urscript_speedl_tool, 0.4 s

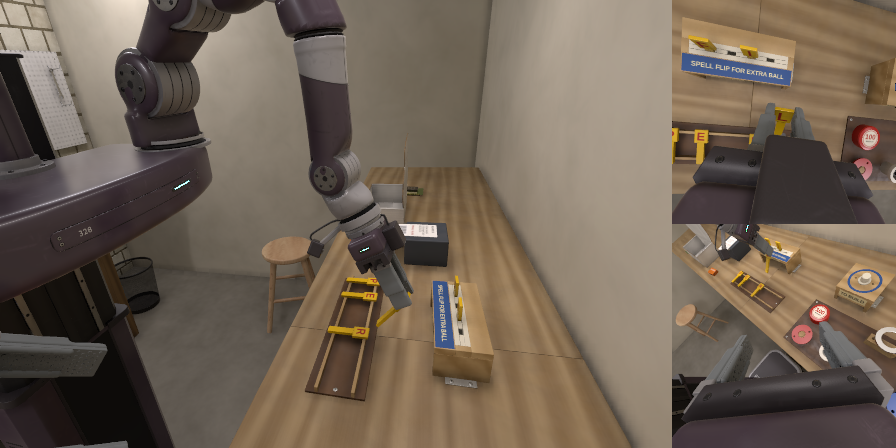R -203 225 187, 58 62 53, 59 13 -80, 94. L 87 335 464, 43 88 -20, -28 -8 -96, 26. Base. Camera 481, -2 40 91, 100 6 0

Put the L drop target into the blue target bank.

speedl(in_tool([0.001, 0.001, 0.001, 0.00, 0.00, 0.00]), a=5) # right
rq_move(0) # right
speedl(in_tool([0.146, -0.172, 0.007, 0.20, 1.13, 0.04]), a=5) # left
rq_move(255) # left
set_base([0.000, 0.000, 0.000])
